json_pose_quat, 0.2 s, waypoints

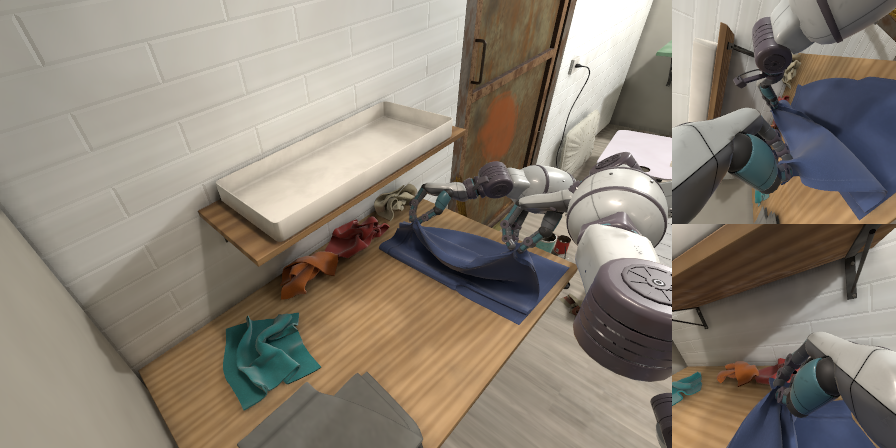R 843 -396 123, 54 54 -65, 80 -56 20, 0, tips 24 53 151, 34 69 155, 5 67 153. L 591 -225 186, 38 45 -81, -76 65 0, 0, tips 23 -52 151, 32 -71 155, 7 -68 154. Base. Camera 825 540 844, 23 -76 -61, -97 -20 -11
{"right": {"position": [0.843, -0.396, 0.123], "rotation": [0.107, -0.785, -0.456, -0.405], "gripper": 0.000, "thumb": [0.024, 0.053, 0.151], "index": [0.034, 0.069, 0.155], "middle": [0.005, 0.067, 0.153]}, "left": {"position": [0.591, -0.225, 0.186], "rotation": [0.282, -0.397, 0.863, 0.130], "gripper": 0.000, "thumb": [0.023, -0.052, 0.151], "index": [0.032, -0.071, 0.155], "middle": [0.007, -0.068, 0.154]}, "base": [0.000, 0.000, 0.000]}

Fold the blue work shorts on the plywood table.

{"right": {"position": [0.839, -0.402, 0.118], "rotation": [0.122, -0.778, -0.452, -0.419], "thumb": [0.025, 0.077, 0.139], "index": [0.029, 0.048, 0.145], "middle": [0.007, 0.060, 0.149]}, "left": {"position": [0.583, -0.237, 0.176], "rotation": [0.288, -0.389, 0.865, 0.131], "thumb": [0.025, -0.078, 0.139], "index": [0.029, -0.049, 0.145], "middle": [0.007, -0.059, 0.149]}}
